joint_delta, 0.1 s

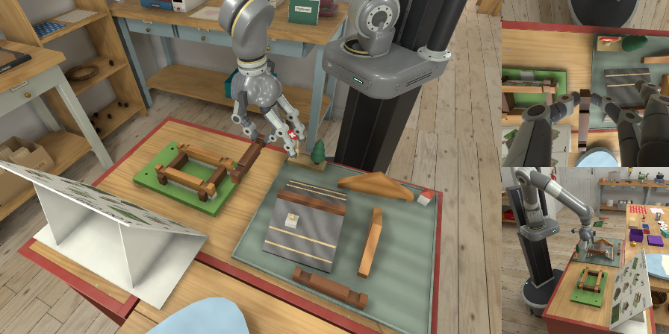R joints 30 31 54 111 -44 64 -104, 529 127 173, -5 5 -100, -53 84 7, 13, tips 0 -20 175, 30 95 176, 0 17 177, -30 95 176. Torso joints 752. Camera 817 610 633, -32 -62 -71, -86 51 -5

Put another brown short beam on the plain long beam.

R514534470467478499462487t500519492i500500500m500470486r500500500
